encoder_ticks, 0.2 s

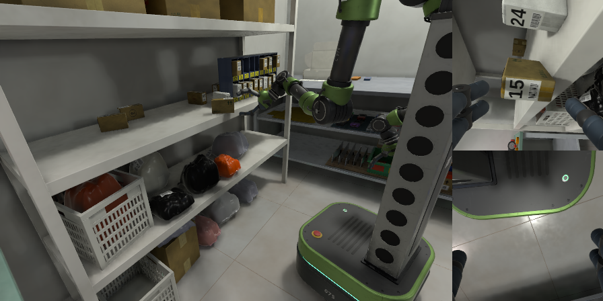R joints -5 -45 100 3 -95 4, 31 -219 525, 0 0 -100, 100 0 0, 126, tips 0 -75 146, 12 74 147, -12 74 147. L joints -23 2 103 -43 -92 74, 564 243 858, 55 83 -10, -1 -11 -99, 80, tips 0 49 145, 12 -48 146, -12 -48 147. Torso joints 527. Base. Camera -274 957 1114, 74 -53 -41, -61 -79 -6
1994,1541,3181,2083,968,2093,126,0,-75,146,12,74,147,-12,74,147,1784,2076,3222,1560,998,2891,80,0,49,145,12,-48,146,-12,-48,147,527,0,0,2048

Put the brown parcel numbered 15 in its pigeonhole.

1994,1541,3181,2083,969,2093,126,0,-75,146,12,74,147,-12,74,147,1782,2063,3209,1530,1021,2865,80,0,49,145,12,-48,146,-12,-48,146,527,0,0,2048
